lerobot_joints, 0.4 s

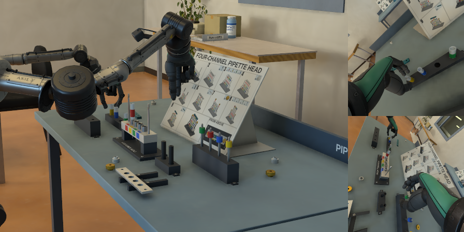R joints 83 41 -49 72 90 -85 -35, 612 -210 220, 1 1 -100, 49 87 1, 33, tips 15 23 124, 24 71 125, 6 71 125, -10 40 66, -22 39 60. L joints 62 59 -51 83 60 -59 21, 627 373 63, 0 -1 -100, -100 -1 0, 28, tips 15 -26 124, 23 -68 126, 6 -68 125, -10 -40 66, -21 -39 60. Torso joints 230. Base. Camera -50 -1624 548, 41 88 -24, 91 -42 0
{"right_j1.pos": 83.1, "right_j2.pos": 41.1, "right_j3.pos": -48.7, "right_j4.pos": 72.1, "right_j5.pos": 90.2, "right_j6.pos": -84.7, "right_j7.pos": -34.8, "right_grip.pos": 34, "right_thumb_x.pos": 15.1, "right_thumb_y.pos": 23.1, "right_thumb_z.pos": 124.1, "right_index_x.pos": 23.6, "right_index_y.pos": 71.0, "right_index_z.pos": 125.4, "right_middle_x.pos": 6.0, "right_middle_y.pos": 70.8, "right_middle_z.pos": 125.3, "right_ring_x.pos": -9.9, "right_ring_y.pos": 40.3, "right_ring_z.pos": 66.2, "right_little_x.pos": -21.5, "right_little_y.pos": 39.2, "right_little_z.pos": 60.0, "left_j1.pos": 62.2, "left_j2.pos": 58.7, "left_j3.pos": -51.2, "left_j4.pos": 82.8, "left_j5.pos": 59.5, "left_j6.pos": -59.2, "left_j7.pos": 20.7, "left_grip.pos": 29, "left_thumb_x.pos": 14.8, "left_thumb_y.pos": -25.6, "left_thumb_z.pos": 124.2, "left_index_x.pos": 23.4, "left_index_y.pos": -68.4, "left_index_z.pos": 125.5, "left_middle_x.pos": 5.9, "left_middle_y.pos": -68.0, "left_middle_z.pos": 125.2, "left_ring_x.pos": -9.6, "left_ring_y.pos": -40.0, "left_ring_z.pos": 65.7, "left_little_x.pos": -20.9, "left_little_y.pos": -39.4, "left_little_z.pos": 59.6, "t1.pos": 229.9, "forward.pos": 0.0, "left.pos": 0.0, "turn_left.pos": 0.0}

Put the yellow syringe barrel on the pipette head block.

{"right_j1.pos": 83.1, "right_j2.pos": 41.1, "right_j3.pos": -48.7, "right_j4.pos": 72.1, "right_j5.pos": 90.2, "right_j6.pos": -84.7, "right_j7.pos": -34.8, "right_grip.pos": 34, "right_thumb_x.pos": 14.4, "right_thumb_y.pos": 22.9, "right_thumb_z.pos": 124.1, "right_index_x.pos": 23.8, "right_index_y.pos": 70.3, "right_index_z.pos": 125.6, "right_middle_x.pos": 6.0, "right_middle_y.pos": 71.0, "right_middle_z.pos": 125.4, "right_ring_x.pos": -10.7, "right_ring_y.pos": 40.4, "right_ring_z.pos": 66.2, "right_little_x.pos": -20.6, "right_little_y.pos": 38.6, "right_little_z.pos": 59.4, "left_j1.pos": 62.2, "left_j2.pos": 58.7, "left_j3.pos": -51.1, "left_j4.pos": 82.9, "left_j5.pos": 59.5, "left_j6.pos": -59.2, "left_j7.pos": 20.7, "left_grip.pos": 16, "left_thumb_x.pos": 14.8, "left_thumb_y.pos": -31.8, "left_thumb_z.pos": 124.2, "left_index_x.pos": 23.4, "left_index_y.pos": -60.0, "left_index_z.pos": 125.6, "left_middle_x.pos": 5.9, "left_middle_y.pos": -60.6, "left_middle_z.pos": 125.2, "left_ring_x.pos": -9.7, "left_ring_y.pos": -39.9, "left_ring_z.pos": 65.5, "left_little_x.pos": -21.5, "left_little_y.pos": -39.5, "left_little_z.pos": 58.9, "t1.pos": 229.9, "forward.pos": 0.1, "left.pos": 0.0, "turn_left.pos": 0.0}
